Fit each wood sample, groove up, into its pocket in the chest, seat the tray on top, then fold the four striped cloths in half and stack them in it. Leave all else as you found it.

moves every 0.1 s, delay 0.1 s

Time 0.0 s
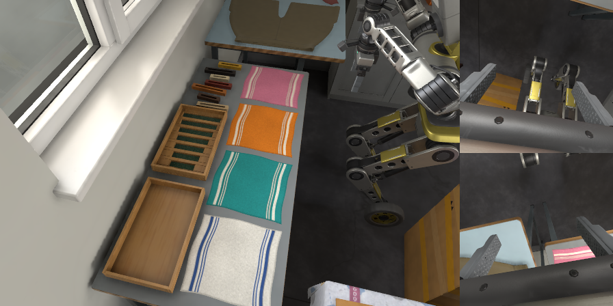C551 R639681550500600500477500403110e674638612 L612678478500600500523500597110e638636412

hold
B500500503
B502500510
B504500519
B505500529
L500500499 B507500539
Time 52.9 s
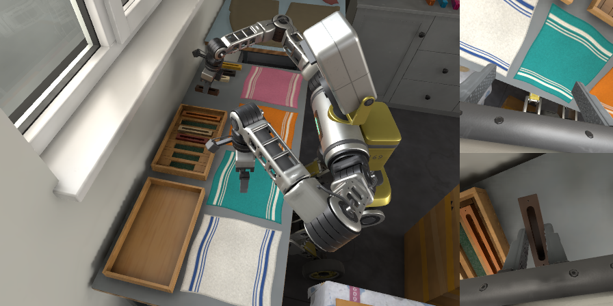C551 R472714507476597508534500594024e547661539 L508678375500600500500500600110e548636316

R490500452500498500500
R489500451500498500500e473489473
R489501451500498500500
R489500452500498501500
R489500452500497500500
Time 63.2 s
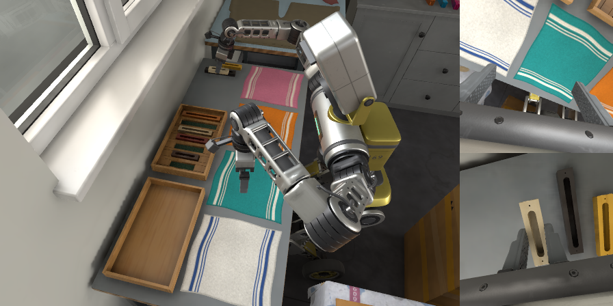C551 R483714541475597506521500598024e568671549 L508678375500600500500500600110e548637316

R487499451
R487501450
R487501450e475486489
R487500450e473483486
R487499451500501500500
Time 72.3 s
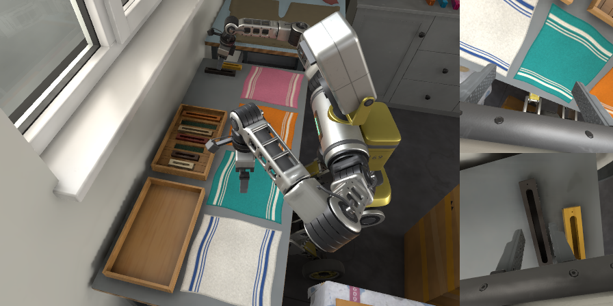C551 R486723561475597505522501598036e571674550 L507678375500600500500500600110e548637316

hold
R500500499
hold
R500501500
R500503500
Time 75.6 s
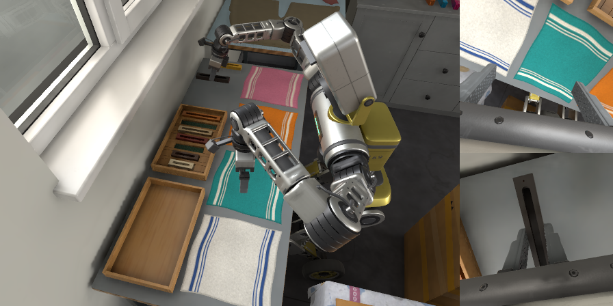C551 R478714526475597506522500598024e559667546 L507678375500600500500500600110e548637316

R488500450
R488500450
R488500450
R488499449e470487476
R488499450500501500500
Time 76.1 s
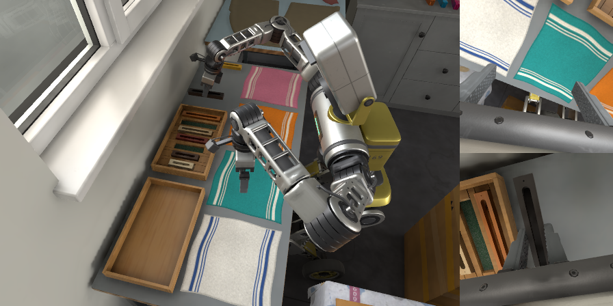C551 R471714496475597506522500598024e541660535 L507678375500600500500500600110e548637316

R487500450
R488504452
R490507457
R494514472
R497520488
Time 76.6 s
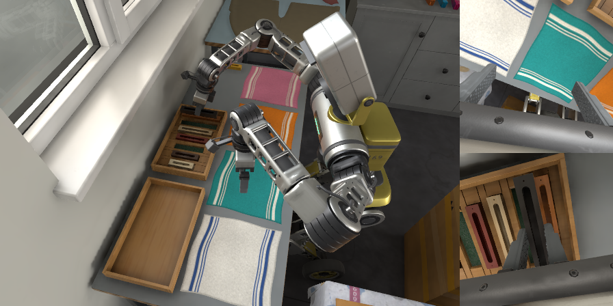C551 R465716472475597506523500597024e528658520 L507678375500600500500500600110e548637316

R499519498
R500512500
R500506501
hold
hold
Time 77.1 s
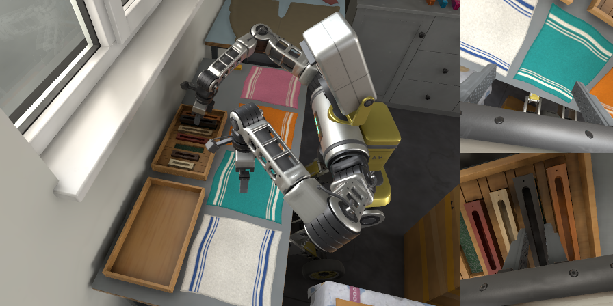C551 R465723470475597506523500597024e527660520 L507678375500600500500500600110e548637316

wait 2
R500501500
R501502500
R501503500
R500504500499500501500
R500505500
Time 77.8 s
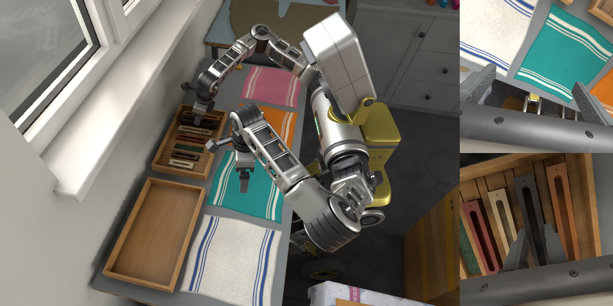C551 R465724470474597506523500597024e527661520 L507678375500600500500500600110e548637316

R500505500500500500500
R500504500
R500504500
R500504500e500497499
R500504500e500497499
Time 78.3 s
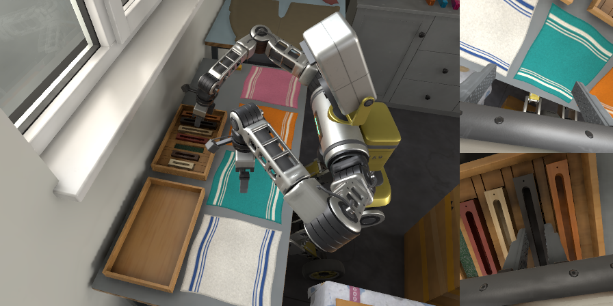C551 R465726471475597506523500597024e527662521 L507678375500600500500500600110e548637316

R500502499e499500499
R500502500
hold
hold
R500502500500500500510
R500502500500500500508
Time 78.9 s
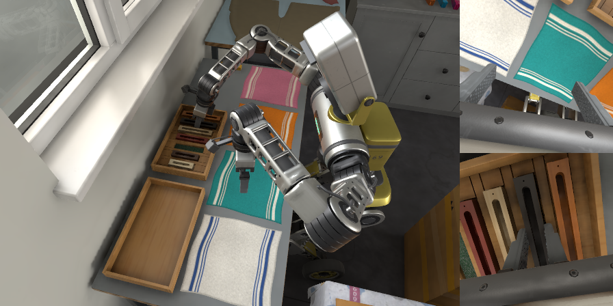C551 R465727470474597505523501597024e527661520 L508678375500600500500500600110e548637316

hold
hold
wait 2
R500497500
R500491501
R500480502
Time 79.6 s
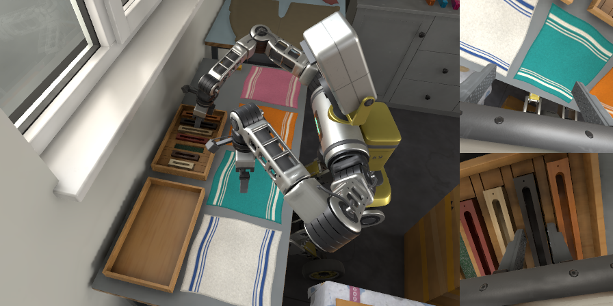C551 R465726470475597506523500597032e527661520 L507678375500600500500500600110e548637316

R502474506500500500504
R507478522
R513488539
R516495548
R516498550
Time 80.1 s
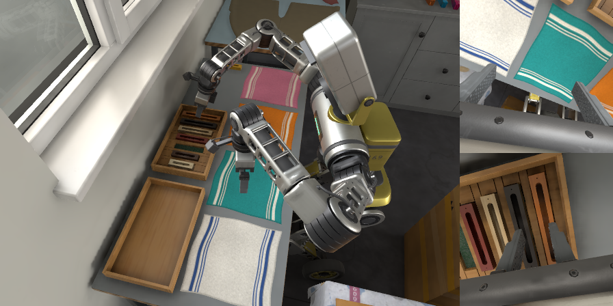C551 R468717479474596505523501597036e533659527 L507678375500600500500500600110e548637316

R516500550e533508527
R517500551501501499500e534507524
R517500550e534510522
R516500550e535511520
R516500550
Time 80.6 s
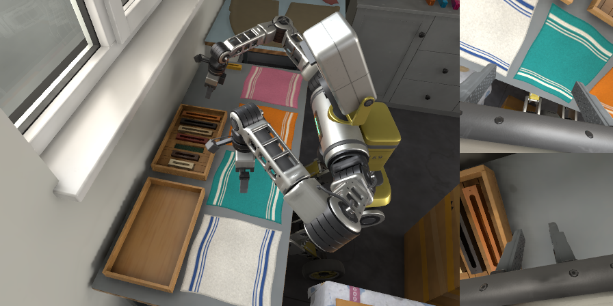C551 R477716509475597506523500597036e555665544 L508678375500600500500500600110e548637316

R516500550500501500500
R517500551
R517500551
R516500550
R516500550
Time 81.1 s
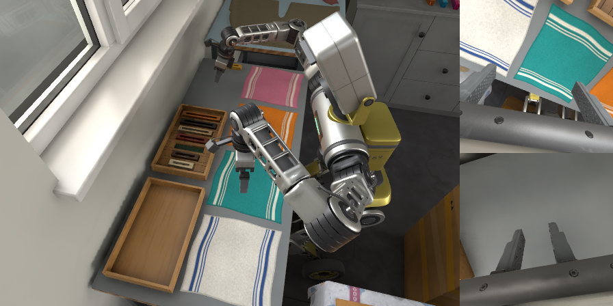C551 R485716533475597506524500597036e568671549 L508678375500600500500500600110e548637316

R516500551
R517500551
R517500550
R516501548501501500500
R512508538
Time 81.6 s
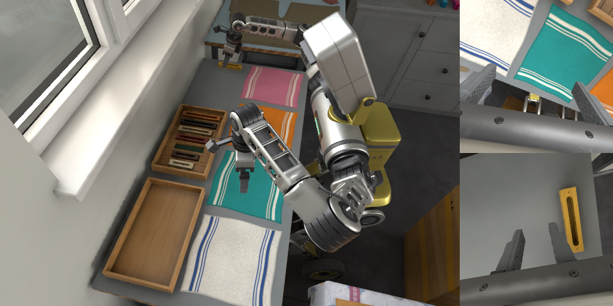C551 R493716560475597506524501597036e578677551 L507678375500600500500500600110e548637316

R508514526
R504515513
R501511504
R500505500
R500502499
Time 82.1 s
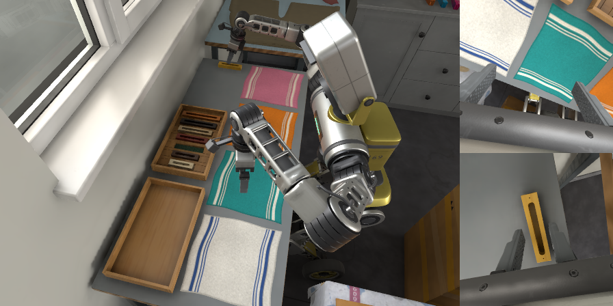C551 R497722573475597507525500597036e581678551 L507678375500600500500500600110e548637316

hold
hold
R500502500
R500504500
R500508500
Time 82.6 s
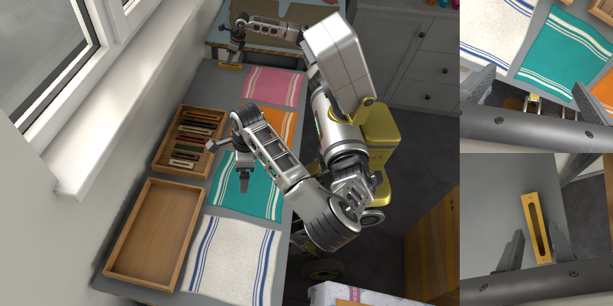C551 R497723573475597507525500597036e581678551 L508678375500600500500500600110e548637316

R500510499
R500511499500500499500
R500510500
R500508500
R501506500
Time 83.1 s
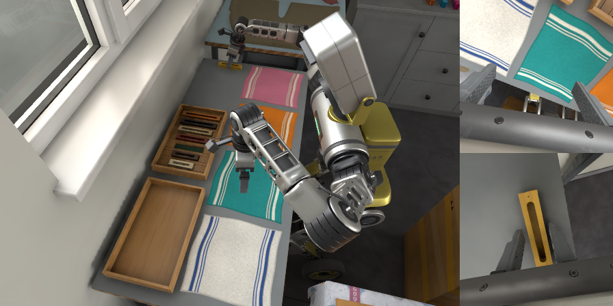C551 R497728572476597507525499597036e581678551 L507678375500600500500500600110e548637316

hold
hold
hold
R500500500499500500464
hold
hold
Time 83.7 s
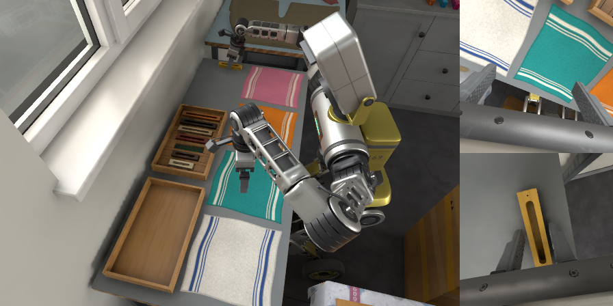C551 R497729572476597506525500597028e581679551 L507678375500600500500500600110e548637316

hold
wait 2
R500495500
R500489500
R499480500
R499472498
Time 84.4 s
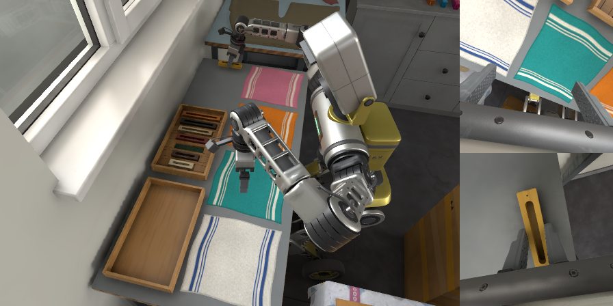C551 R498726572476597506525500597024e581679551 L507678375500600500500500600110e548637316

R497470491
R494473482
R490483468
R486494456
R485500450
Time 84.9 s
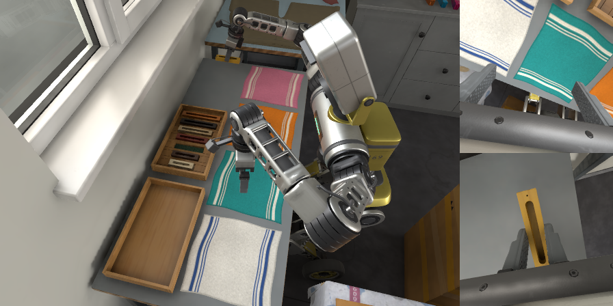C551 R494714559476597506525500597024e577676551 L508678375500600500500500600110e548637316

R484501450e486491497
R484500450e482488496
R484500450e481488496
R484500450e477488494
R485500449500499500500e474485492
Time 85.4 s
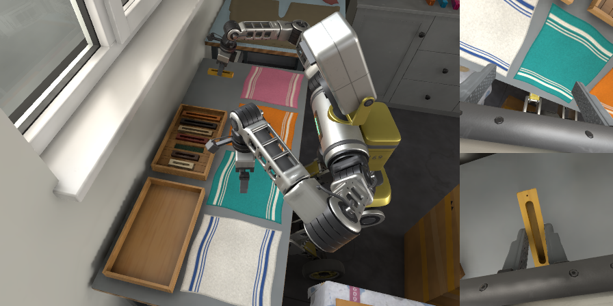C551 R485714533476597506525500597024e567670549 L507678375500600500500500600110e548637316

R484500449
R484500450
R484500450
R485500450
R485500450
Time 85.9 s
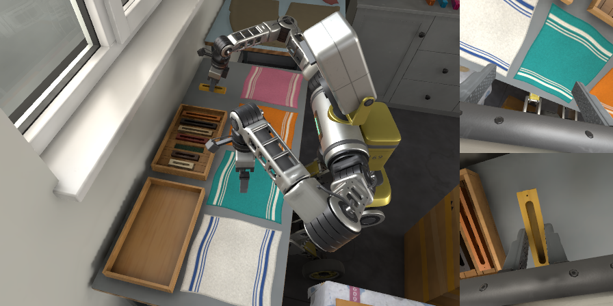C551 R477714506476597507524499597024e551663542 L507678375500600500500500600110e548637316

R484500450e467486476
R484500450e467486473
R484500451e468489471
R484500450e469492469
R484500450e470493466
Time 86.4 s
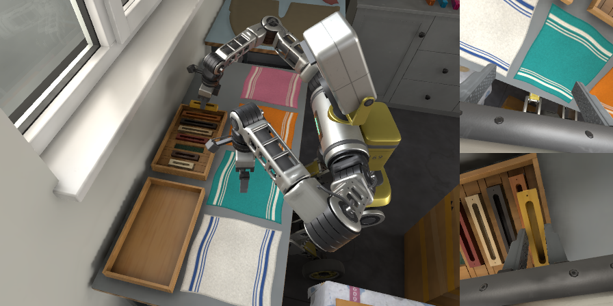C551 R470714482476597507524500597024e537658530 L508678375500600500500500600110e548637316

R484499450500499500500
R485500450
R485500450
R484500451
R484503452
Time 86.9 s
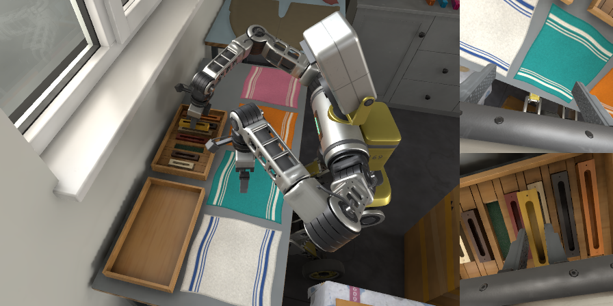C551 R461714452476597507524499597024e519656504 L508678375500600500500500600110e548636316

R486507456
R492515472
R497520488
R499518498
R499512500
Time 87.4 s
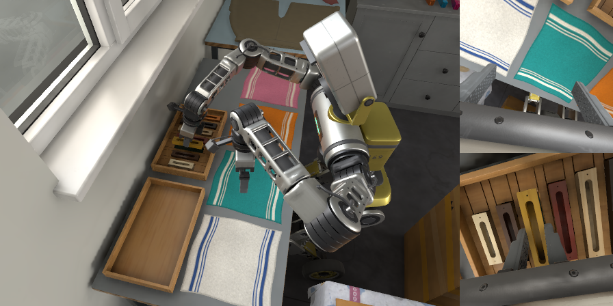C551 R457722439476597506523499597024e514660492 L507678375500600500500500600110e548636316

R500506501
R500502501
hold
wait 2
R501501500500499501500
hold
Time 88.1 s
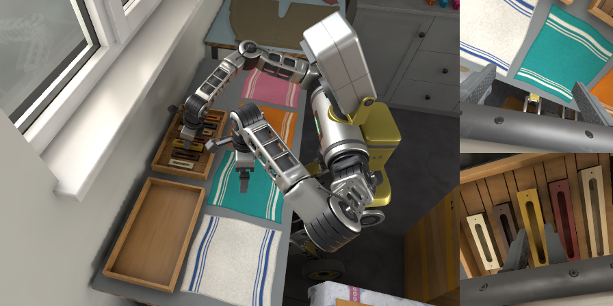C551 R457723439476597506523500597024e514661493 L507678375500600500500500600110e548637316

R501503500
R501504499
R501505500
R500505500
R500505500
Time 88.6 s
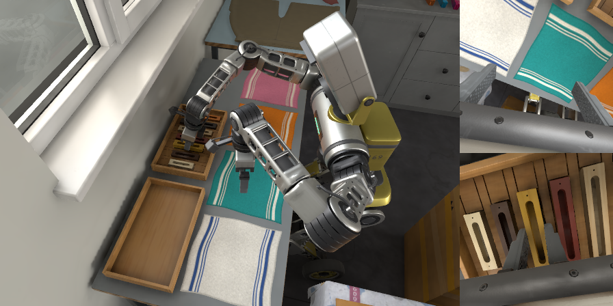C551 R458725439475597506523500597024e514661493 L507678375500600500500500600110e548637316

R500505500
R500504500
R500503500
hold
hold
R500502500500500500510
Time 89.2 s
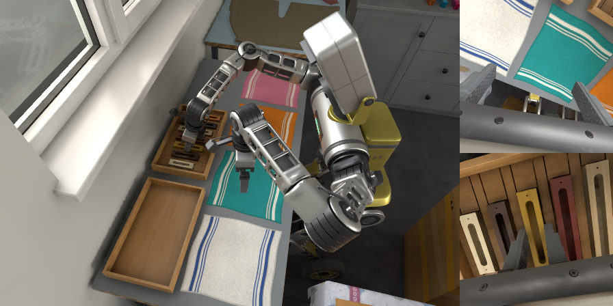C551 R458727439475597506523500597024e514662493 L508678375500600500500500600110e548636316

R500502500500500500508
hold
hold
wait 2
R500499500 L497501498501497500500
R500496500 L493502495501493501500
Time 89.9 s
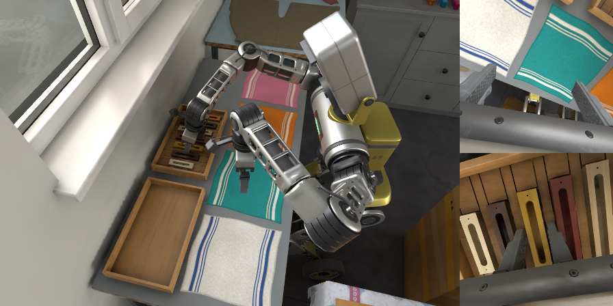C551 R458727439475597506523500597032e514662493 L507678375500600501499499600110e548637316

R500490500 L488503491502487502500
R500486500 L485504488503484502500
R500485499 L483505487503482502500
R500486498e502491497 L483505487503481502500
R499488497e502491496 L483505487503481502500
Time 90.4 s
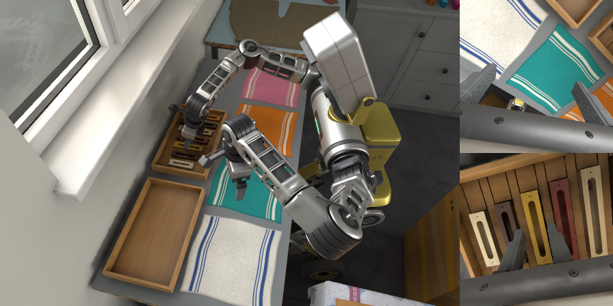C551 R458720439475597506523500597032e515659493 L499681369496600505470494595110e549640313

R499490495 L482506486503481503500
R499492493500500501500 L481506486503481503500
R499495492500500502500 L481507485503482502500e503503496
R498496491501500503500 L480507485503482502500
R498497490501500503500 L480507485503481503500
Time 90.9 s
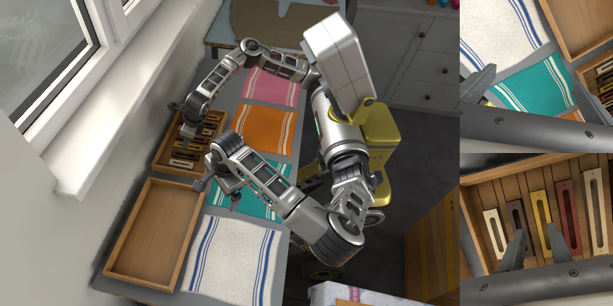C551 R457717436473596506523500597032e515657491 L491684362490599508443488581110e550642311

R498498490501500503500 L480508484503481503500
R497498489500500503500 L480507484503482502500
R497498489500500503500 L480507484503482502500
R498498489501500503500 L480507484503481503500
R499498489501500503500 L480507484503481503500
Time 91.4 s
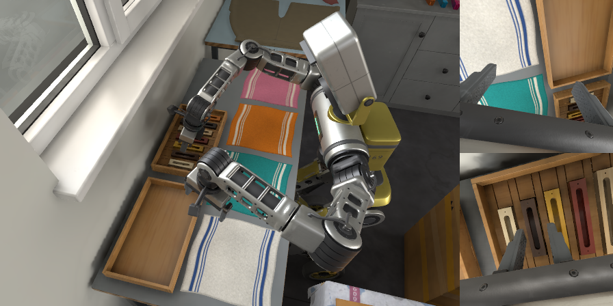C551 R456716430468594507523500597032e514656486 L480687353483598509419481556110e549644310

R498497489 L481507485503482503500e499501500
R498498489500500502500 L480507485503482503500e498500501
R498498489501500503500 L480507485503481502460e497501502
R498499489501500503500 L481508484504481502460
R498499488501500503500 L481509484504482502460
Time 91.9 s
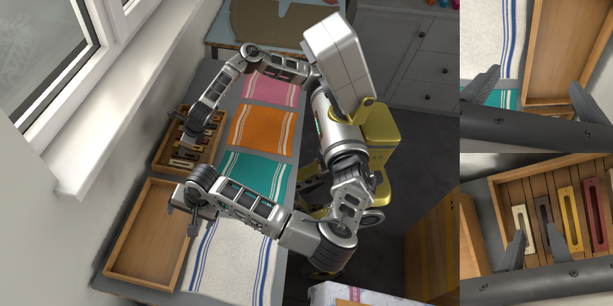C551 R455714423463592509523500597032e514656479 L469692344475597507405474520070e547646310

R498499488 L482509486505482502462e494512497
R498499488500500502500 L484509488507483502500
R498500488500500502500 L485509488508483502500
R498501488500500502500 L485509489508483501500
R498501488500500502500 L484510489508483501500
